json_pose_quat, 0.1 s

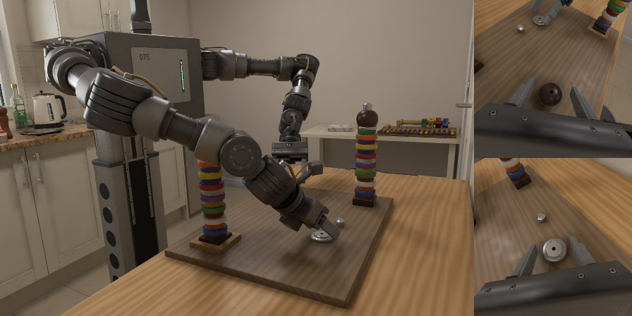R 676 -45 45, 21 69 -69, 96 -30 0, 64. L 482 151 82, 33 -64 -69, -89 -46 0, 70. Camera 989 -715 379, -61 76 -22, 78 62 -5
{"right": {"position": [0.676, -0.045, 0.045], "rotation": [0.233, -0.741, -0.546, -0.315], "gripper": 0.064}, "left": {"position": [0.482, 0.151, 0.082], "rotation": [0.201, 0.787, -0.478, 0.335], "gripper": 0.070}}

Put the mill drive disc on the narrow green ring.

{"right": {"position": [0.677, -0.045, 0.037], "rotation": [0.234, -0.739, -0.549, -0.315]}, "left": {"position": [0.483, 0.151, 0.082]}}
